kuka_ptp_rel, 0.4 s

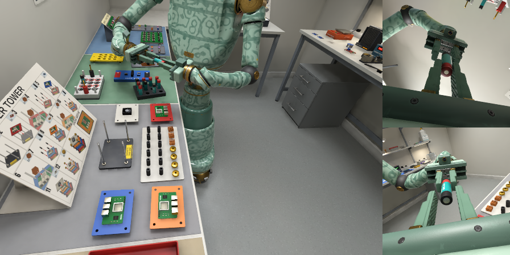R joints 32 40 -50 102 -59 51 -96, 401 -24 1094, 1 100 -1, 100 -1 -7, 32. L joints 17 19 -21 100 130 -80 -41, 402 24 1094, -1 -100 1, 99 -1 -17, 17. Torso joints 441. Base. Camera 1097 549 1488, -67 -34 -65, -52 85 9

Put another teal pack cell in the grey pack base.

R: PTP_REL {A1 0.02, A2 -0.06, A3 0.01, A4 -0.16, A5 0.02, A6 0.14, A7 -0.15}
R: GRIP(11.0)
L: GRIP(11.0)
